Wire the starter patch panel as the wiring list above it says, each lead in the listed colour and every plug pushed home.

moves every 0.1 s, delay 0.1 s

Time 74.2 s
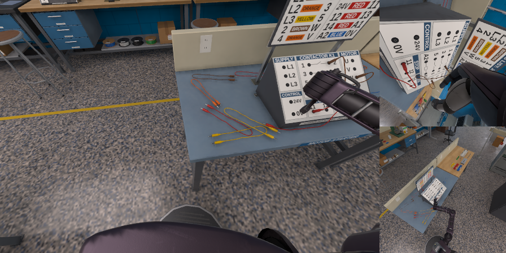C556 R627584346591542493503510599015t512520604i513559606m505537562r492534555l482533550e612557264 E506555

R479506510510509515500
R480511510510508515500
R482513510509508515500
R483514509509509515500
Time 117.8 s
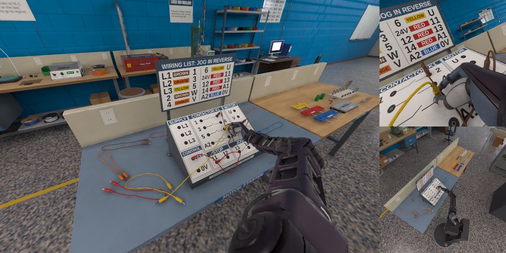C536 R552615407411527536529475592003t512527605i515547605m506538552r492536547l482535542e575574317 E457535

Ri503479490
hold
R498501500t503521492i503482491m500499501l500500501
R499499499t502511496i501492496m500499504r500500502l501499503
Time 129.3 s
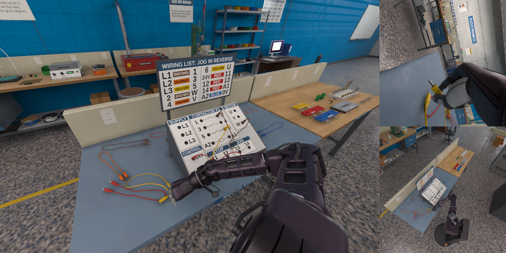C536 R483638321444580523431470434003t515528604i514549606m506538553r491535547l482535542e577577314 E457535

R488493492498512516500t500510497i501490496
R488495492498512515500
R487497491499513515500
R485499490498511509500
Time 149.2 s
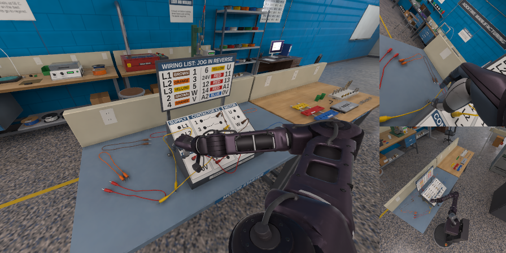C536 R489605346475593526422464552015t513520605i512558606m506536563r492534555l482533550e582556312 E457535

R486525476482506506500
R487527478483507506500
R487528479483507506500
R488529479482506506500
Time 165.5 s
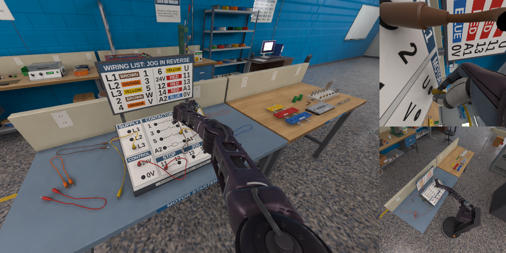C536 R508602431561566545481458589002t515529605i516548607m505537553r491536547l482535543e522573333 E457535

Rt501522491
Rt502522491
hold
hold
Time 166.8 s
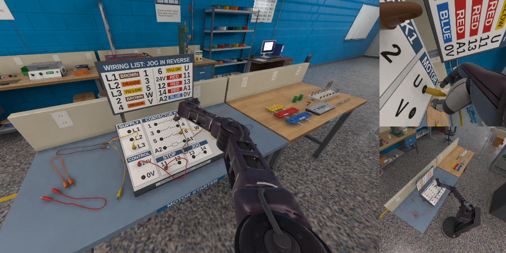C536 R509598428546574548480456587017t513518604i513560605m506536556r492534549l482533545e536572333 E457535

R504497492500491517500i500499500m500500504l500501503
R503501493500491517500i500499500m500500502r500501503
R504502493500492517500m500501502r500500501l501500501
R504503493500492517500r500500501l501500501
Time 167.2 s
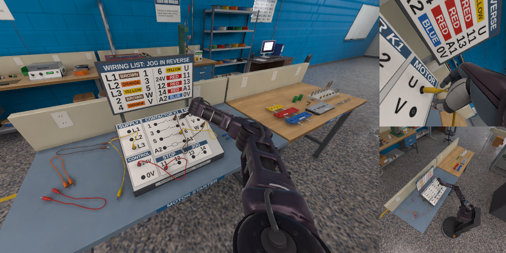C536 R510597426521583552481451585016t513520605i513559605m506536561r492534554l481534549e550571330 E457535

R503503494500493515500
R501503496500495509500l500500501
R500504499i500499500
R498507501l500499501
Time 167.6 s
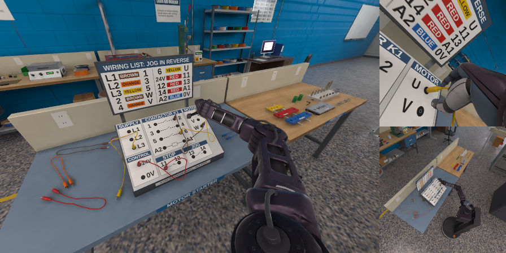C536 R511598424499585553483448583016t513520605i512560606m506537562r492534555l482533549e557570328 E457535

R497510503i500497500
R496512505
R496514506
R496514505i501497499m499500501
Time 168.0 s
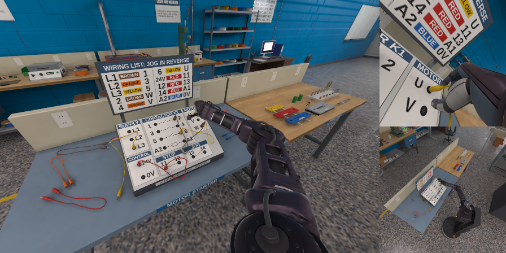C536 R510601425498584554483447583016t513520605i512560606m506537562r492534555l482533550e556572329 E457535

R497510504i501496499
R499505501
R500501500i502494500
R500498499
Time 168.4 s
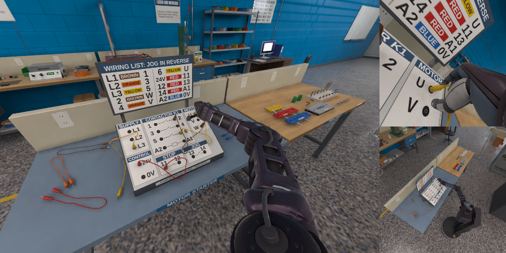C536 R510602426498584554483446583017t513520605i512561605m505536562r492534555l482533550e555573329 E457535

R500495500
R498493504i500494499
R497491508500500500500
R497493506
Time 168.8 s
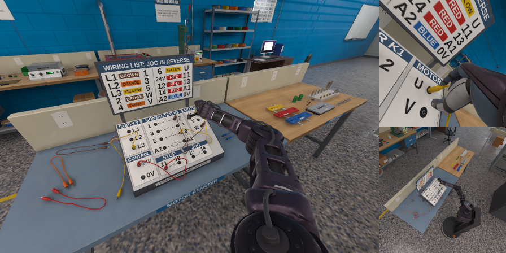C536 R510600426499585553483448583014t513520605i514557605m505536562r492534555l482533550e555572328 E457535

Ri500501500
R500498499i500503501
Ri499504501
hold
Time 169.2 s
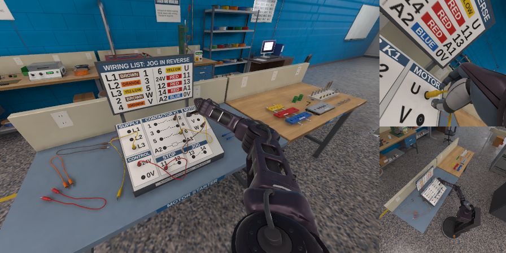C536 R510599428498585553483447583014t513520605i513556605m505537563r492534555l482533550e553571329 E457535

R499494492
R498485482500498499500
R493479469499495498500e524485492
R486479458498491497500
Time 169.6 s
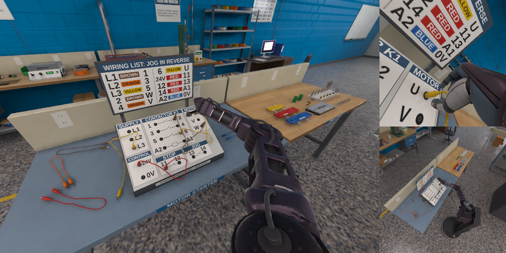C536 R510596425498585553482447583015t513520605i513559606m505537563r492534555l482533550e556570328 E457535

R479484452497488496500
R475488450497487495500
R472491450496486494500
R471493450496486494500
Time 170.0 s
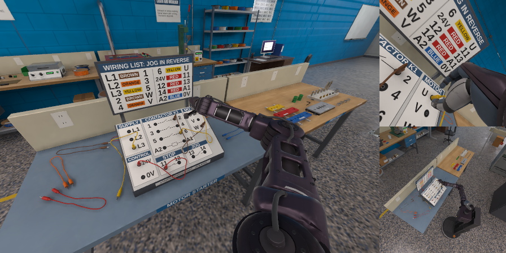C536 R502589407496586550467451581015t513520605i513559606m505537563r492534555l482533550e565565324 E457535

R470495450496486495500
R470496451497486495500
R470496452497486495500
R469497451497486495500
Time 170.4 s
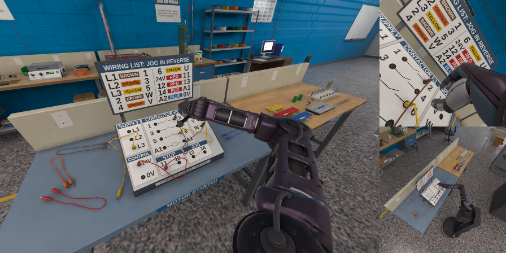C536 R491587388493589546449458575015t513520605i513559606m505537563r492534555l482533550e568563323 E457535

R468498451496486495500
R468499452496486495500
R467500453496486495500e484500509
R467502454497487495500
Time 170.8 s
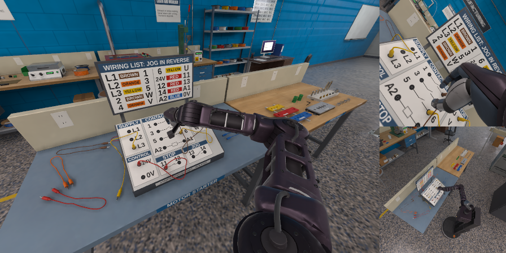C536 R479586368491591540433465565015t513520605i513559606m505537563r492534555l482533550e565564325 E457535

R466504454497487495500
R466507455497487495500
R464509457497486495500
R463512460497486495500e464502511
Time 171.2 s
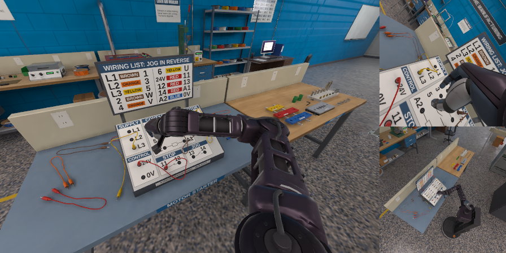C536 R466588349491593535419473553015t513520605i513559606m505537563r492534555l482533550e555566329 E457535

R461517463496487494500e463500511
R461522467496487495500e462503508
R460529474497486495500e464512505
R462536484497486495500
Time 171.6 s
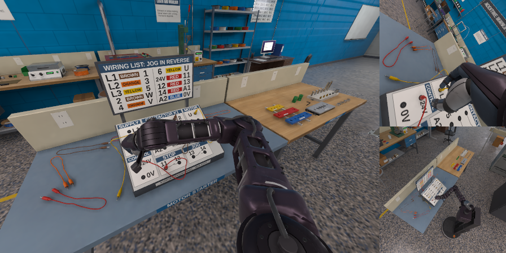C536 R451595334492595529409481537015t513520605i513559606m505537563r492534555l482533550e539567334 E457535

R464541494497487495500
R467545502497487495500
R470546507497487495500
R473547510497487496500
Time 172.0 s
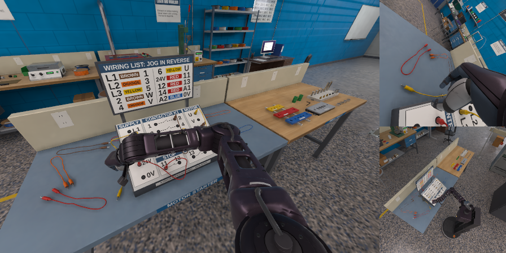C536 R436611330495597524403490520015t513520605i513559606m505537563r492534555l482533550e526574333 E457535

R475548510497487496500
R478547509498487496500
R482544507498489497500
R488537504499492498500
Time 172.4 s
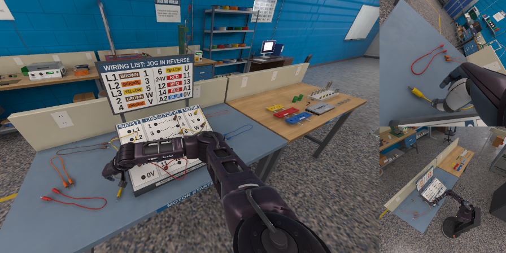C536 R426631334498598519400497502015t513520605i513559606m505537563r492534555l482533550e516581331 E457535

R495525502499496499500
R499511500
hold
R500499499501500500500
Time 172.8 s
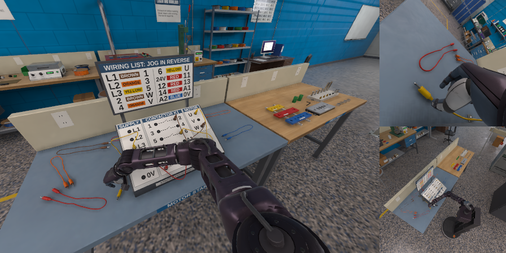C536 R423642335499599516400500494015t513520605i513559606m505537563r492534555l482533550e512585328 E457535

hold
hold
R500507495500499502500t500501500i500499500
R500514492500498504500
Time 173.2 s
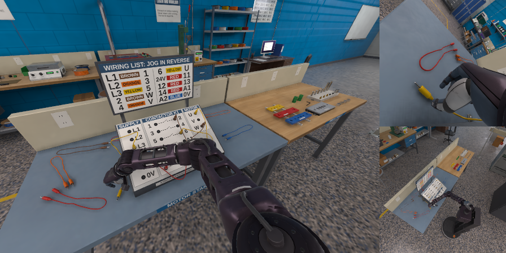C536 R423642335499599517400500494015t513520605i513559606m505537563r492534555l482533550e511585328 E457535

R500517492
R500515495500499502500t500501500
R500514496
R500513498500500501500
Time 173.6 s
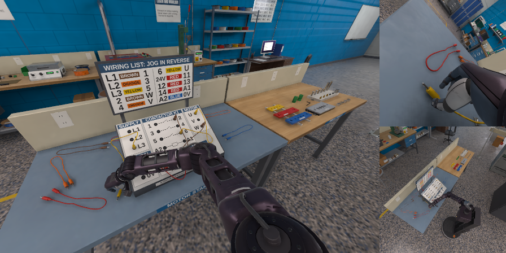C536 R422648333495598517400496492014t513521605i513558606m505537563r492534555l482533550e512589327 E457535

R500507499
R501505499t500506500i500493500
hold
R500505500i500493500
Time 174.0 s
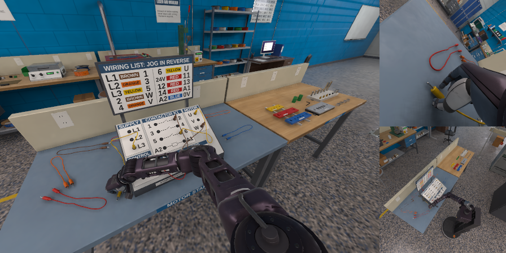C536 R422650333493598517400495492013t512521605i513557606m505537563r492534555l482533550e512591327 E457535

Rt501507499i501493499
Rt501507499i501493499
Rt501507500i501494500
Rt501503499i500498499
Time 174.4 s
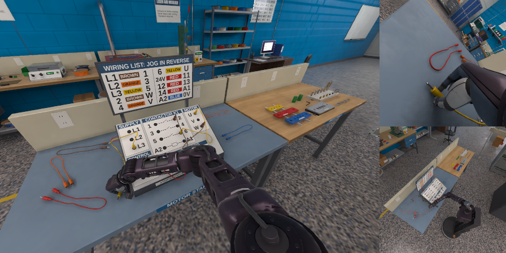C536 R422650333494598517400495492005t512525605i513548606m505537563r492534555l482533550e512591327 E457535

Rt502508498i501493497m501500498r500500499l500500499
Rt502513495i502488494m501500497r500500497l501500498
Rt502515495i502487494
Ri502488495m500500497l501500498
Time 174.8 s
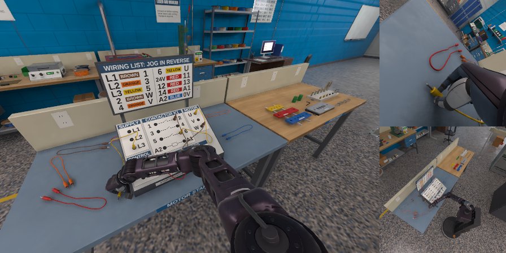C536 R422650333494598517400495492003t511526605i514546605m505537561r492534554l482533549e512591327 E457535

Rt503515496m500500497r500500498l501500498
Rr500500498
Rm500500497r500500498l500500498
hold
Rm500500497r500500498l500500498
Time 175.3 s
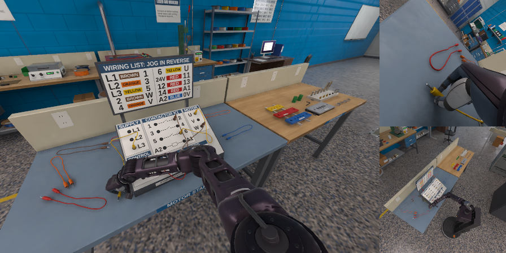C536 R422650333494598517400495492003t511526604i514546605m506537556r492533551l483533546e512591327 E457535

R502499498500502500500t503520493i503483493r500500498
R507489495500504500500t504521492i504482492m500500498r500501498l500501498
R514478489500507500500t504521492i504480491m500501498
R522471483500510499500t503515495i502486494
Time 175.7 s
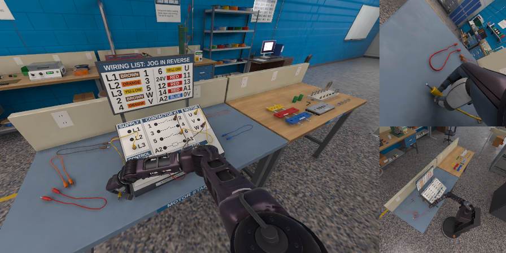C536 R425648331494598517400495496002t511527604i514546605m506537554r492534549l482533544e514591326 E457535

R528470479500513499500t503517494i503484493r500501499l500501499
R529471478499515499500t504519493i504482492
R530474478499515499500t504521492i504480490
R530476477499514499500r499501499l500501500
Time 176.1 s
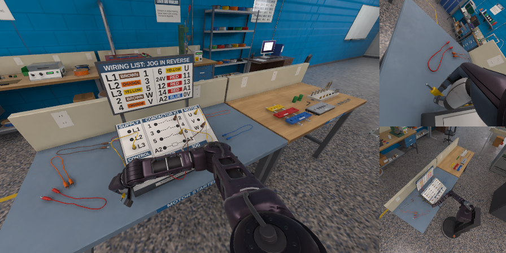C536 R435636324498599517401496514003t511527604i514546605m506538553r492535548l482534543e523589329 E457535

R532477478500514499500e517492503
R534479478500514499500i504481491e515487504
R537484481499514499500e516482505
R539491486499514498500e518481505
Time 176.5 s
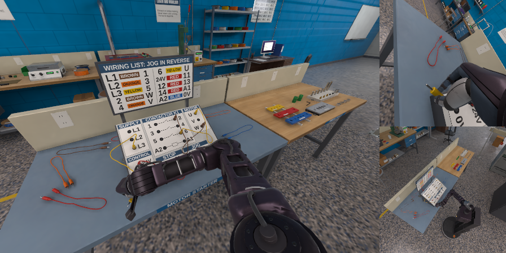C536 R449627316502599517406496533003t511527604i514546605m506538553r491536547l482535543e531586330 E457535

R539503495499515498500e520480504
R534516506499514498500e521486501
R527527515499514498500t504518494i503484493r500501500e521497498
R521533520499514498500t504512496i502490496e517506495
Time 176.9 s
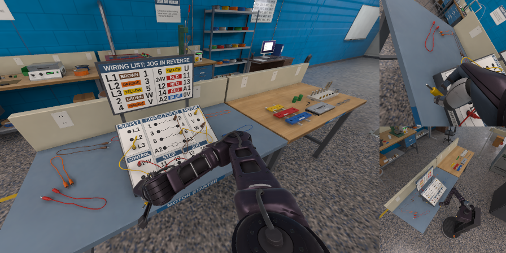C536 R464630316506599515414498551003t511527604i514546605m506538553r491536547l482535543e539579331 E457535

R516536521500514499500t503510497i501492497e512510494
R513536519500514499500
R510533515500512499500t502511497i501490496
R506526510500508499500t502513496i502487495
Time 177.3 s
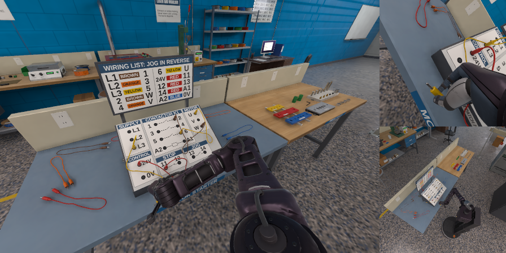C536 R470645324511599512426500567003t512527604i513547605m506538553r491536547l482535543e544583329 E457535

R503518505500505500500t502511497i502489496
Rt502510498i502491497
hold
Rt503513496i502489496
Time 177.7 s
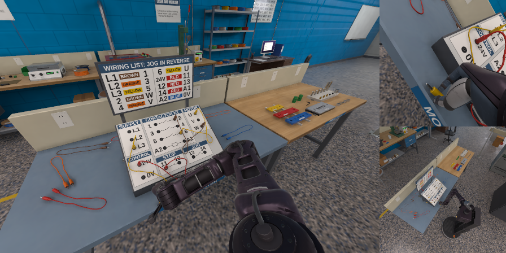C536 R472650326511599511430500572003t512526605i514547605m506538553r491536547l482535543e544586328 E457535

Rt503514495i502486494
R500502499499500500500t503515495i502485494
R501502500495500505500t502513496i501487495
R501501500490500510500t502512496i501489495
